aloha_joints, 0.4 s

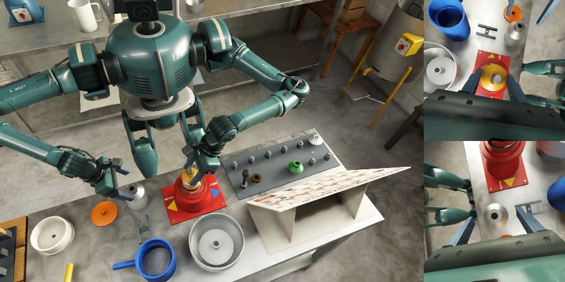R joints 109 73 -124 126 -73 52 -48, 347 -201 120, 1 49 -87, 100 0 0, 92. L joints 79 34 -79 111 -89 69 -16, 408 1 170, 0 -49 -87, -100 0 0, 54. Torso joints 410. Base. Camera 844 -93 926, -57 21 -80, 35 94 1
[1.385, 0.594, -1.381, 1.932, -1.551, 1.207, -0.272, 0.49, 1.908, 1.271, -2.165, 2.206, -1.267, 0.904, -0.831, 0.83, 0.410, 0.000, 0.000, 0.000]

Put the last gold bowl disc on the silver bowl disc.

[1.371, 0.594, -1.389, 1.929, -1.566, 1.195, -0.276, 0.41, 1.908, 1.270, -2.165, 2.204, -1.266, 0.904, -0.832, 0.83, 0.410, 0.000, 0.000, 0.000]
